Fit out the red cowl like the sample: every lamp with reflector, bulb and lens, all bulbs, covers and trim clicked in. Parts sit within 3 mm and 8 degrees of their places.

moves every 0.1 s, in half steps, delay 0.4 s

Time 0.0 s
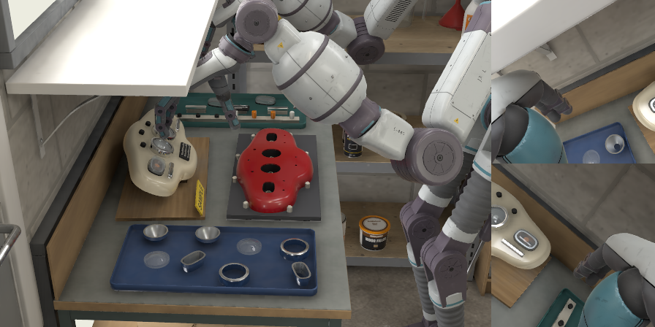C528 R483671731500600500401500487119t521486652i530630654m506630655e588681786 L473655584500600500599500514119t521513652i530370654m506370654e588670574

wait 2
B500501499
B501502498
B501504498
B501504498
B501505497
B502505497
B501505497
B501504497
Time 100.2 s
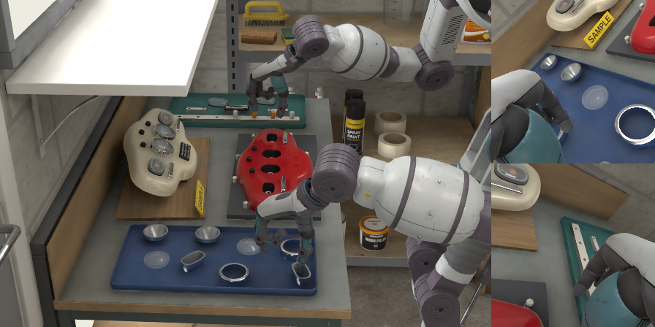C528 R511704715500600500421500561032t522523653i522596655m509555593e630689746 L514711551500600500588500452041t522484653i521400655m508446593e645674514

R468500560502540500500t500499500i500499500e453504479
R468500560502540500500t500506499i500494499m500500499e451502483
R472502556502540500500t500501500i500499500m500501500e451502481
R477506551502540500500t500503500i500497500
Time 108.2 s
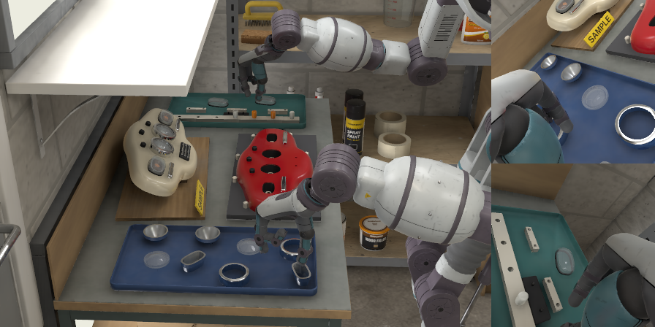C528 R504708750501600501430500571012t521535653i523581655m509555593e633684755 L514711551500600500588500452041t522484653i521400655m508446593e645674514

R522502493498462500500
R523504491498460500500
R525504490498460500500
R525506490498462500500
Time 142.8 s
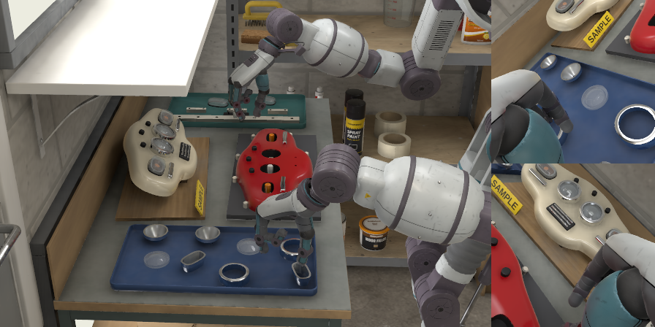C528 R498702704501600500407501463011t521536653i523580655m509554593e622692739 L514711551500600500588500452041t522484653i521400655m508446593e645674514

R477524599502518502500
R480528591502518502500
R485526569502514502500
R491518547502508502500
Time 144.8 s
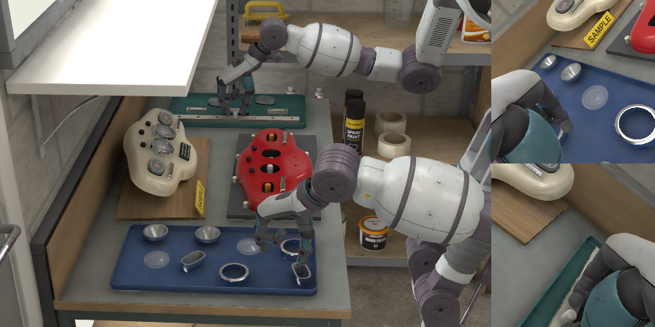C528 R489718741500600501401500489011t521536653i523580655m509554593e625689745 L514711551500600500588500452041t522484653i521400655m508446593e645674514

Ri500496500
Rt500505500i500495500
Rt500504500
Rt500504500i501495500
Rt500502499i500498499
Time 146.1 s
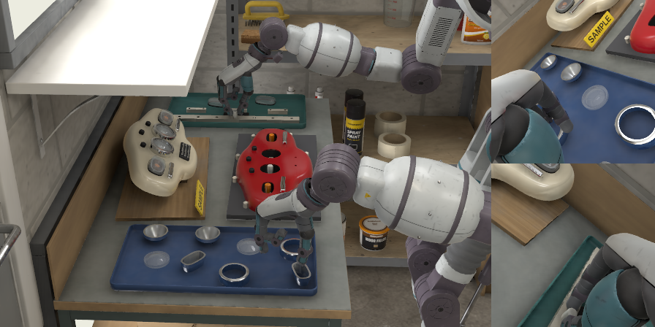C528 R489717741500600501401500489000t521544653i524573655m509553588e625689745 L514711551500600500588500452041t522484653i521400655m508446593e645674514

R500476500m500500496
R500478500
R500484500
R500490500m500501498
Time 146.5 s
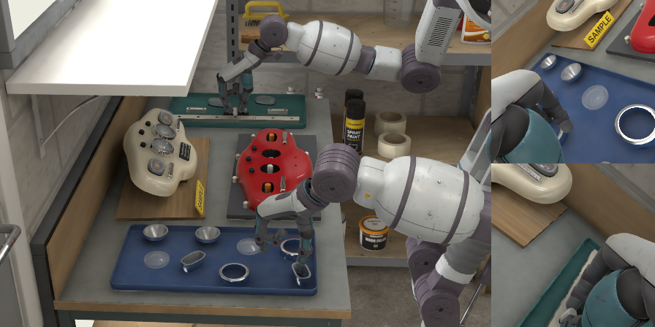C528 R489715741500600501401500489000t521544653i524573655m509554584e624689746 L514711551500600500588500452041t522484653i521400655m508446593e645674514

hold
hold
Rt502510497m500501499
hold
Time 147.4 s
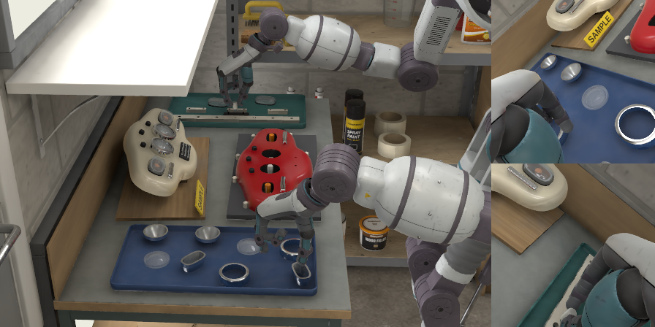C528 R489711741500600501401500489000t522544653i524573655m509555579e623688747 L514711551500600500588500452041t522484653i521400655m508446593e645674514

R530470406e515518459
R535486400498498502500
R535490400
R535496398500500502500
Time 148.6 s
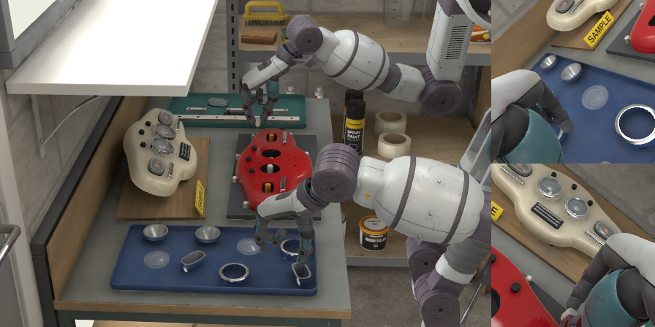C528 R506702691496600500401496489000t522544653i524573655m509555579e633697722 L514711551500600500588500452041t522484653i521400655m508446593e645674514

R510530471e521502483
R503524490e514500495
Re508500501
hold
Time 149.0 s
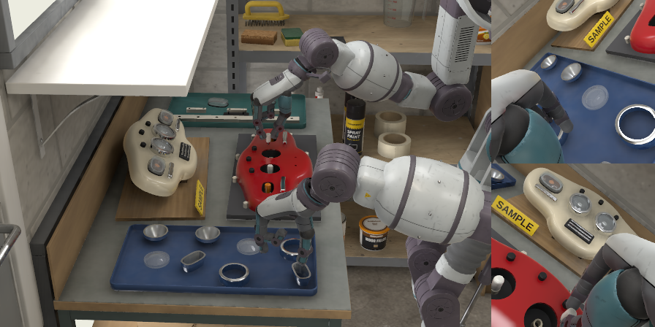C528 R512705672494600500401494488000t522544653i524573655m509555579e637699716 L514711551500600500588500452041t522484653i521400655m508446593e645674514

R500500500
hold
hold
R498504500502502498500e491500511
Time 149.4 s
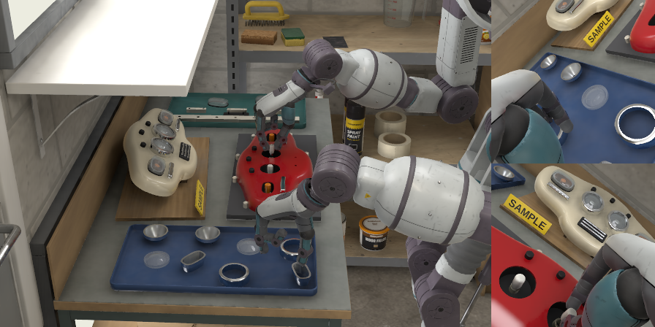C528 R513709668494600499401494488000t522544653i524573655m509555579e640699714 L514711551500600500588500452041t522484653i521400655m508446593e645674514

R496508500e485498521
R496510502e489498515
R498508502500500498500e498500506
R500508500e502500502
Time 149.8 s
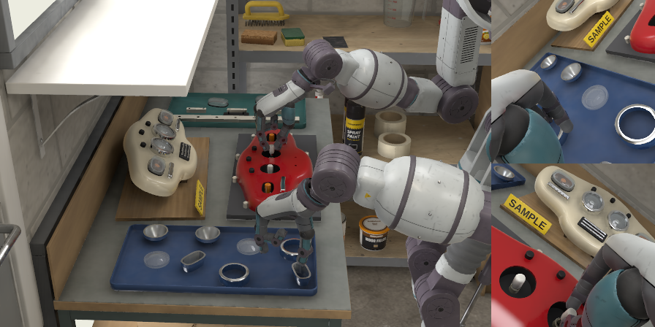C528 R513709668494600499401494488000t522544653i524573655m509555579e640699714 L514711551500600500588500452041t522484653i521400655m508446593e645674514

R500508498
R502508500
hold
hold
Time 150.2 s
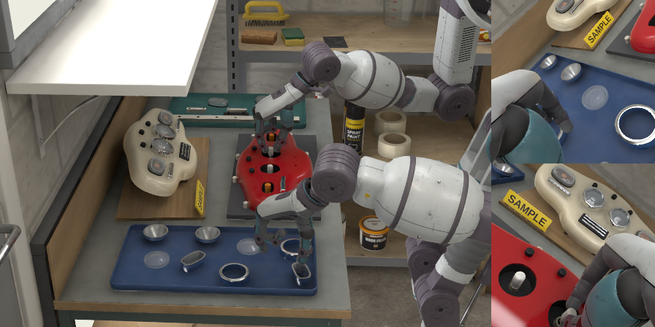C528 R513711668495600500401496489000t522544653i524573655m509555579e638699717 L514711551500600500588500452041t522484653i521400655m508446593e645674514

hold
R498498500t501505498i501495498
R500496500t499500500i500499500
Rt500499500i500501500
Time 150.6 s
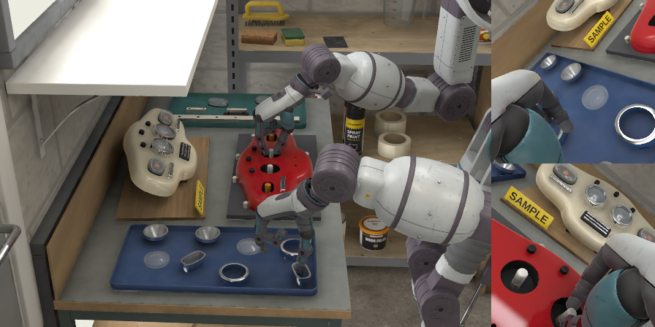C528 R513713668496600501401496489000t522544653i524573655m509555579e639698717 L514711551500600500588500452041t522484653i521400655m508446593e645674514

R500498500
Rt501499500i500501500
R500496500i500501500
R500490500t500498500i499502500
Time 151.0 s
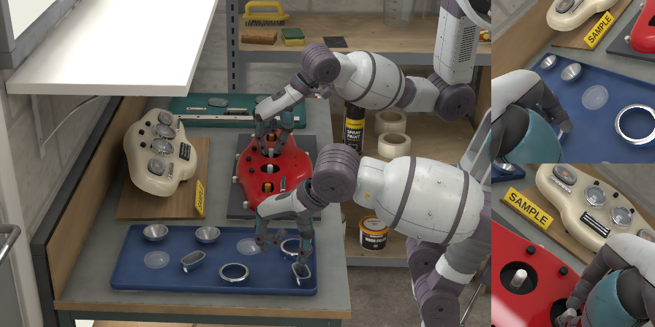C528 R513712668496600501401496489002t521543653i524574655m509555579e638698717 L514711551500600500588500452041t522484653i521400655m508446593e645674514

R500482500i500502500
R500478500i500501500m500499503
R500476500t500499500m500500505
R501480510m500501509
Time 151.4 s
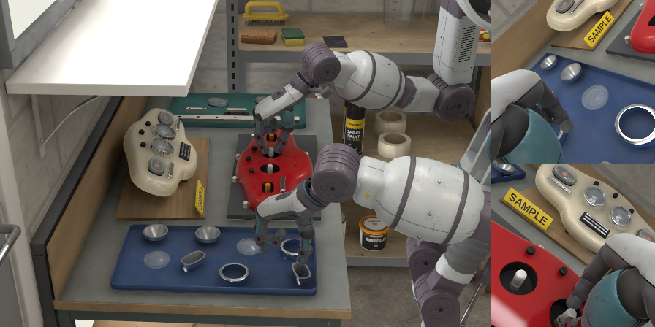C528 R513711668496600501401496489004t522542653i524576655m509555579e638698717 L514711551500600500588500452041t522484653i521400655m508446593e645674514

R503484520m500499508
R503490516m500501505
R502496506m499499505
hold
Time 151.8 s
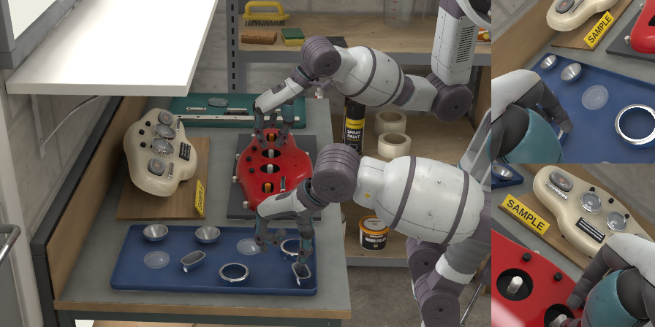C528 R513707668496600501401496489006t522540653i524577655m509555582e636699717 L514711551500600500588500452041t522484653i521400655m508446593e645674514

Rm500499503
R498500502t500498500i499501500
R495498520496502500500t500494500i499505500
R489496541492502499500t500491500i499508500
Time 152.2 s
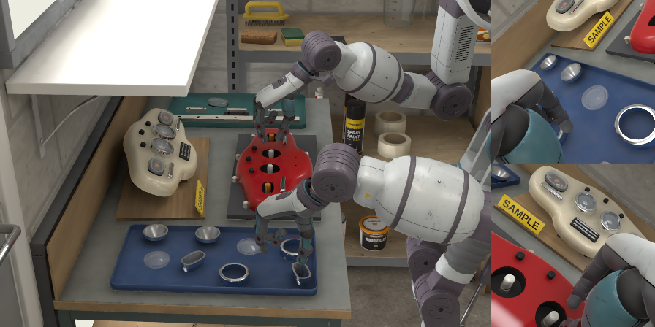C528 R514705671496600500401496489006t522540653i524577655m508555591e636698718 L514711551500600500588500452041t522484653i521400655m508446593e645674514

R481492569486504499500t500490500i499510500
R472490588480504497500t500489500i499511500
R469490602478506497500t500489500i499511500
R467490608478506499500t500489500i499511500
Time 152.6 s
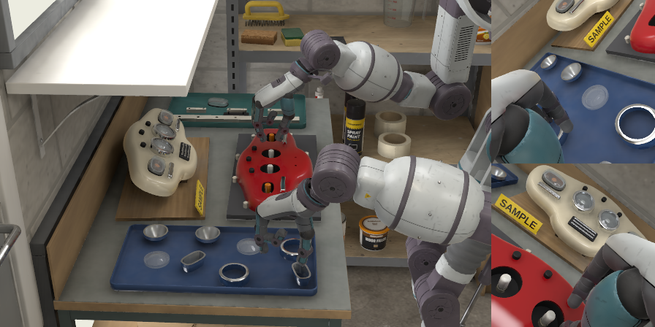C528 R513705673496600499401496490011t522536653i523580655m509554593e636698719 L514711551500600500588500452041t522484653i521400655m508446593e645674514

R469494608478506499500t500489500i499511500
R469496608478506499500t500489500i499511500
R469498608478506499500t500489500i500511500
R469502608478506499500t500490500i500509499e490484537
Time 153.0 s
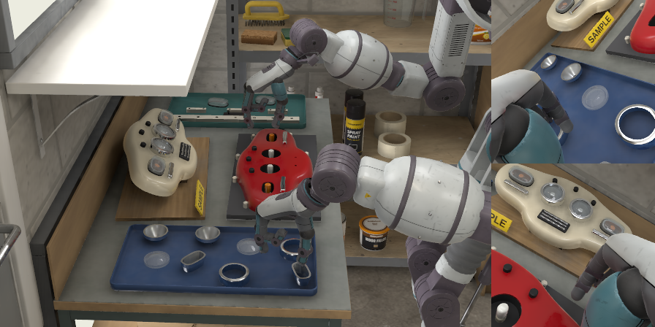C528 R507703691498599485400497494031t521523653i522594655m509554593e636696729 L514711551500600500588500452041t522484653i521400655m508446593e645674514

R469510608476506498500e488486531
R469520604476506498500e486488527
R469530604476506498500i500501500e484490525
R471540600478506501500e481492519
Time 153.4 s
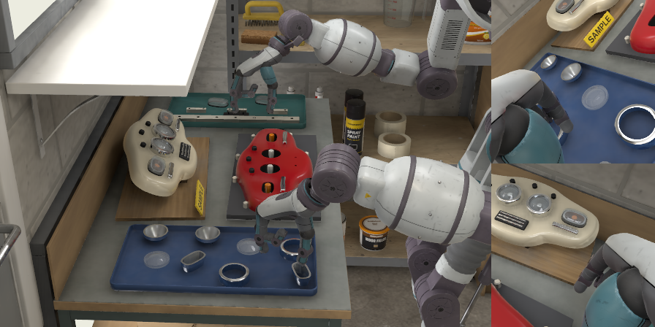C528 R501702713498595470400497498052t521509653i521608655m509554593e634692740 L514711551500600500588500452041t522484653i521400655m508446593e645674514

R474548592480508501500e479494513
R476550583482506501500e475494508
R482542563486504501500
R489530543492504499500
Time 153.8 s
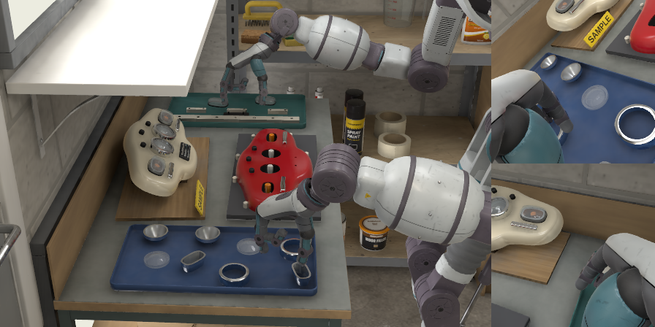C528 R494706735498588453400498502058t521504653i521612654m509554593e631689747 L514711551500600500588500452041t522484653i521400655m508446593e645674514

R495516520
R498502506500502500500
hold
hold
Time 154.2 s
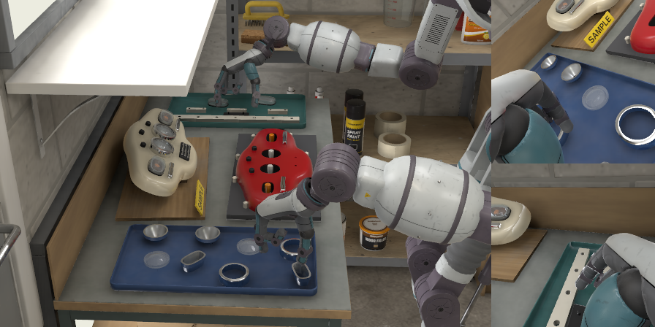C528 R490715750496581442400499505059t521504653i521612654m509554593e626687749 L514711551500600500588500452041t522484653i521400655m508446593e645674514

R502512498
R502522498500498500500
R500524496
R498520494
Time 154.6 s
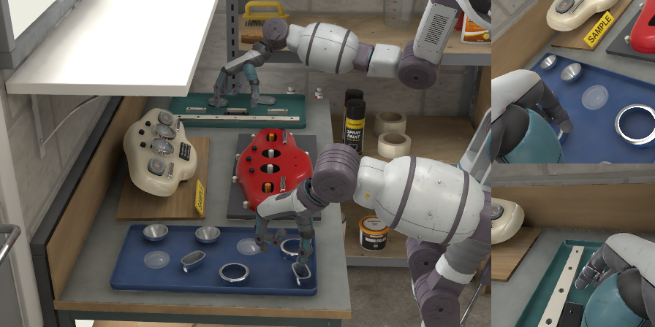C528 R489716751495581442400499507059t521504653i521612654m509554593e625687749 L514711551500600500588500452041t522484653i521400655m508446593e645674514

R500520494
R500518494
R500510496
R500510496
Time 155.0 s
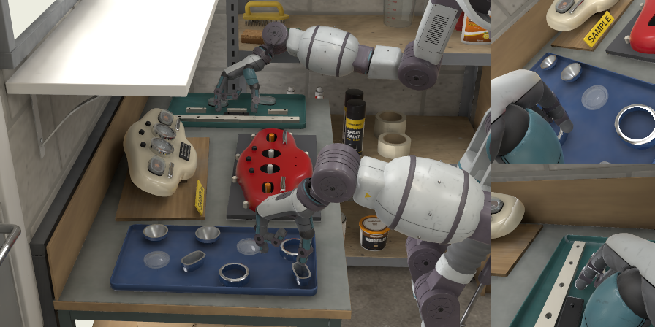C528 R489720751496581442400499506059t521504653i521612654m509554593e625687748 L514711551500600500588500452041t522484653i521400655m508446593e645674514

hold
hold
hold
hold
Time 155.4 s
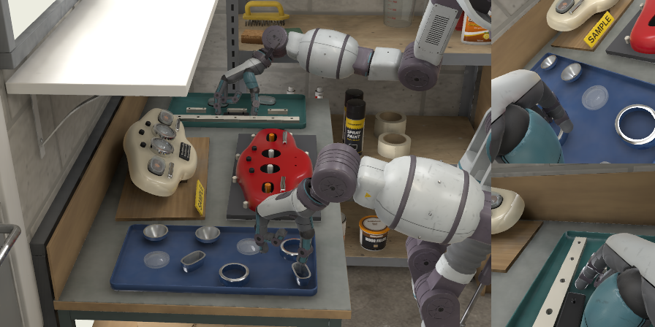C528 R489722750496581442400499506059t522504653i521612654m509554593e625688748 L514711551500600500588500452041t522484653i521400655m508446593e645674514

R500506496t499504500i500495500
R500502496t499506500i500494500
Ri500494500
Ri500494500
Rt499506500i500494500
Ri500494500
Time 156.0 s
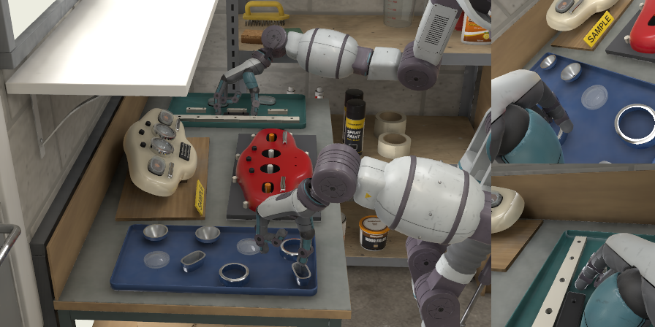C528 R489722750497581442400500505058t522504653i521610654m509554593e624688748 L514711551500600500588500452041t522484653i521400655m508446593e645674514

Rt499506500i500494500
Rt499503500i500498500
Rt499507500i500495500m500500498
Rt499510500i501492500m500499496
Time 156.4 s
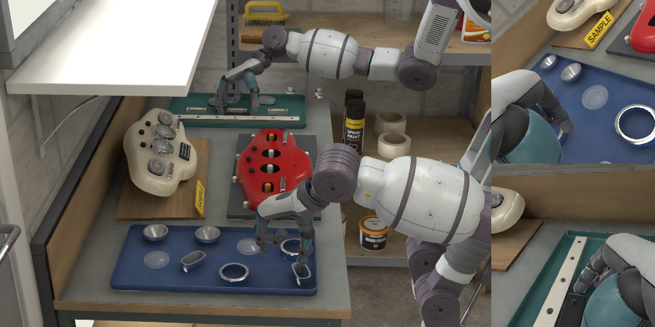C528 R489722750496581442400499506051t522507653i521603654m509554593e625688748 L514711551500600500588500452041t522484653i521400655m508446593e645674514

Rt499512500i501491500
Rt499513500i501490500m500500496
Rm500500496
R500500498t499512500m500500496
R500498498i501490499m500500496
R500494498
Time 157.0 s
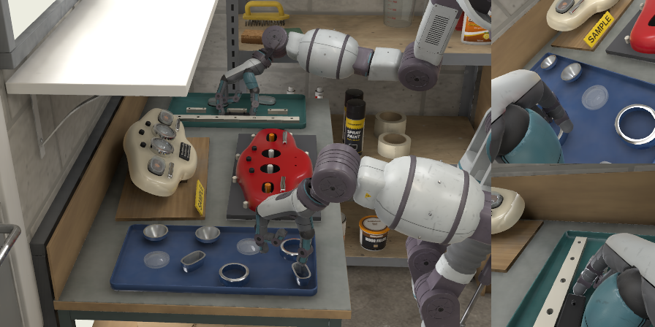C528 R489722750496581442400499506049t522508653i522601655m509553589e625688748 L514711551500600500588500452041t522484653i521400655m508446593e645674514

R500488500m500500496
R500482500
R500478500
R500478500t502512500m500501498
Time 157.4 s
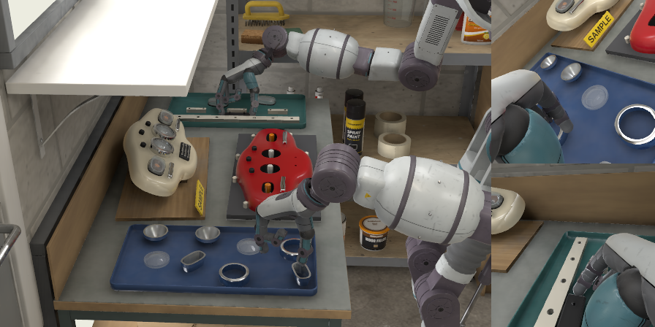C528 R489722750496581442400499506048t521509653i521600655m509554584e625688748 L514711551500600500588500452041t522484653i521400655m508446593e645674514

R500480500
R500486500
R500490500m500501499
hold
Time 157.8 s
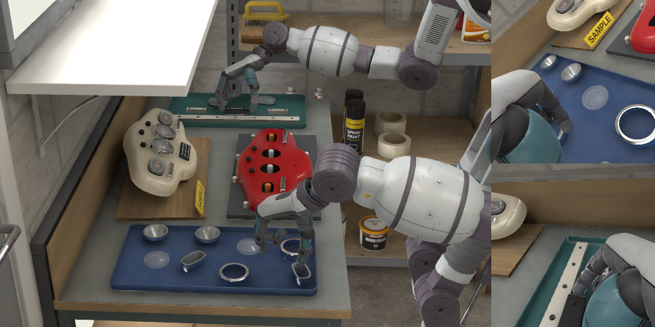C528 R489718750496581442400499506048t521509653i522600655m509554580e625688748 L514711551500600500588500452041t522484653i521400655m508446593e645674514

hold
R500500500
hold
R500500500502500500500
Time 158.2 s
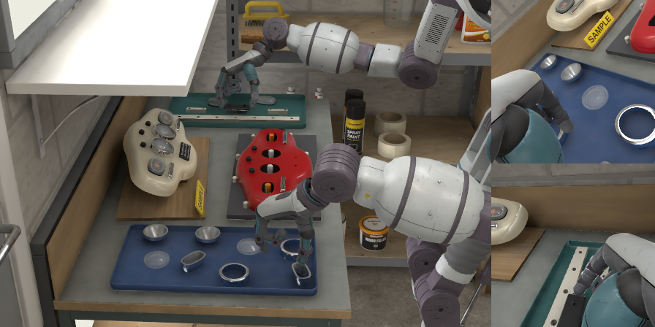C528 R489715750496581442400499506049t522509653i522601655m509555579e625687749 L514711551500600500588500452041t522484653i521400655m508446593e645674514

R500498498506498500500
R500496494512494499500
R501490490518492499500
R503486488520490499500
R507480478522488499500
R510472471526484500500
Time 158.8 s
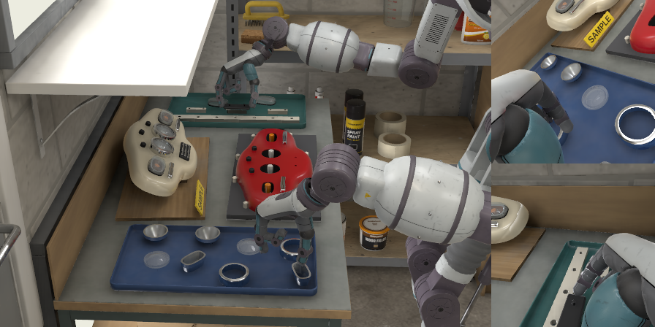C528 R489715750496583444400499505049t522509653i522601655m509555578e625687750 L514711551500600500588500452041t522484653i521400655m508446593e645674514

R513466461528480502500e501490516
R515462457528478504500
R517462449528478504500
R520460443528476504500
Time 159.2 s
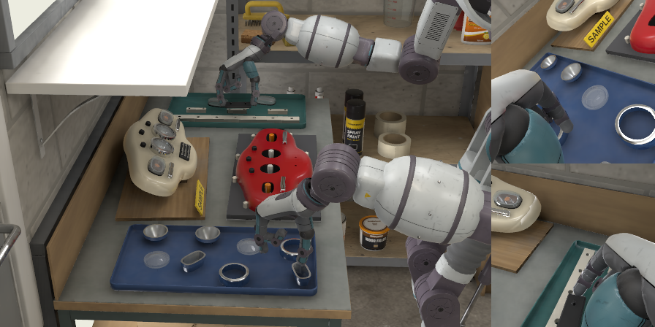C528 R490712747501590457400499497049t522509653i522601655m509555578e626685753 L514711551500600500588500452041t522484653i521400655m508446593e645674514

R524464437526474504500
R524466435526474506500
R527474430526474508500
R529478428525472510500
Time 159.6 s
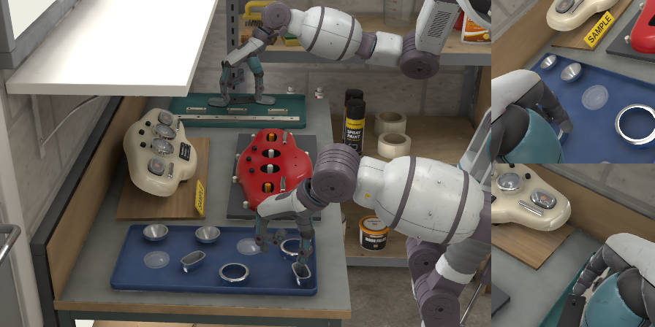C528 R494705738503597478402499481049t522509653i522601655m509555578e626683757 L514711551500600500588500452041t522484653i521400655m508446593e645674514

R531488424523470512500e508502501
R533494422523470512500
R535500420523472514500
R533498420523472516500
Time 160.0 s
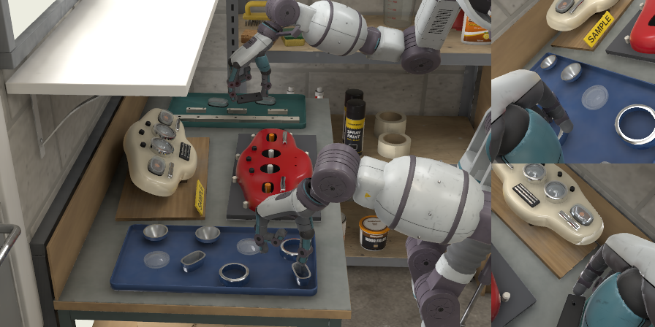C528 R499698725500600498407500463049t522509653i522601655m509555578e626680761 L514711551500600500588500452041t522484653i521400655m508446593e645674514

R535502418521470515500
R535502420521470515500
R537502420519470517500e517508489
R537502420519470519500e521508485
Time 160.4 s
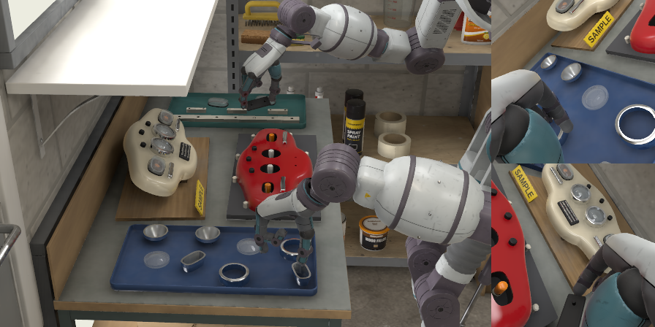C528 R506697709489598515417500444049t522509653i522601655m509555578e628680761 L514711551500600500588500452041t522484653i521400655m508446593e645674514

R537502422517470521500e521506487
R535502426517472521500
R535506428515472521500
R533502430515474523500
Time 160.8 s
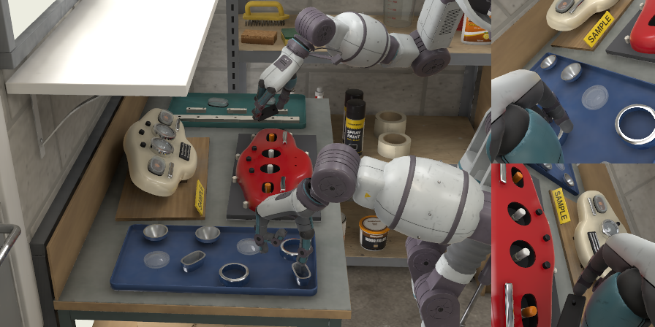C528 R512697692473593526431500428049t522509653i522601655m509555578e631681759 L514711551500600500588500452041t522484653i521400655m508446593e645674514

R532506434512474525500
R530508438512476525500
R528512446510478525500
R525516450510478525500
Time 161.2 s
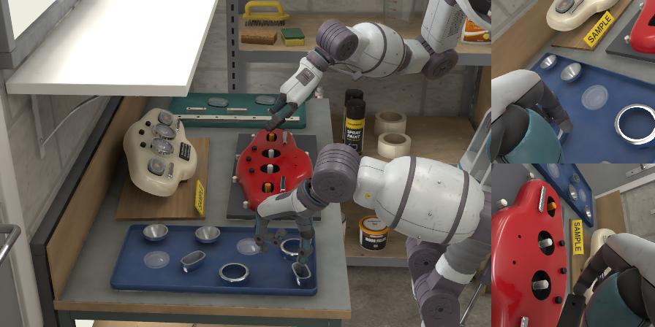C528 R519697677453583530447501415049t522509653i522601655m509555578e635683757 L514711551500600500588500452041t522484653i521400655m508446593e645674514

R523520455510480527500
R523522459508482527500
R520524465506484526500
R516524473506484528500
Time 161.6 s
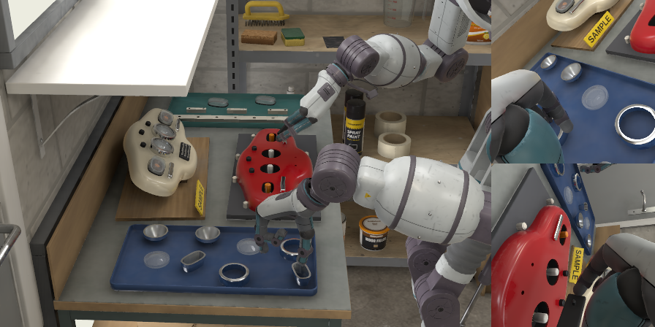C528 R524698664434570528462500408049t522509653i522601655m509555578e642684754 L514711551500600500588500452041t522484653i521400655m508446593e645674514

R511526481506486528500
R509526489506488528500
R506526494506490528500
R504524498506490528500
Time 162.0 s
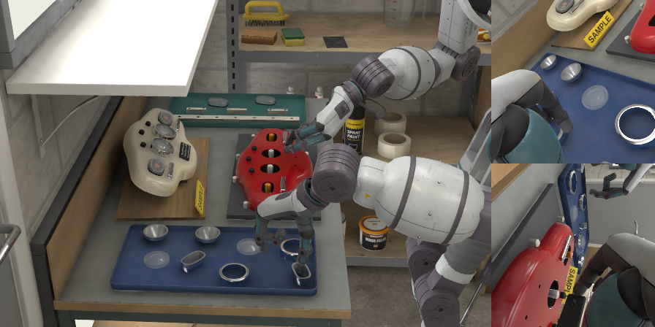C528 R528702656419554523473500404049t522509653i522601655m509555578e650683753 L514711551500600500588500452041t522484653i521400655m508446593e645674514

R502522500504490528500
R502520502504490526500
R504516502504490524500
R502512502503492522500
